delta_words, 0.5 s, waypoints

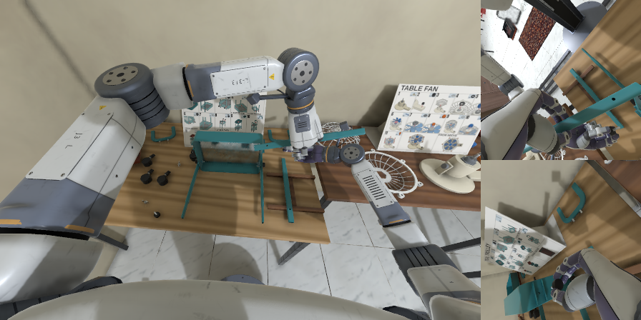R 189 461 462, -100 0 9, 7 71 70, 14, tips 15 32 124, 24 61 125, 6 61 125, -10 43 56, -22 42 51. L 182 336 365, 39 77 51, -9 -52 85, 16, tips 15 -29 124, 24 -59 126, 6 -61 125, -10 -43 56, -22 -42 51. Base. Head 5 49. Camera 618, 0 76 65, 100 0 0

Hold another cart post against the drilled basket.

R right 0 close 13t502512497i498494498m499495498r500500500l501499501 L left 12 up 1 away 4 tipaway 7 cw 18 tipleft 1 close 15t501489497i499507498m500505498r500500500l500500500 E500500
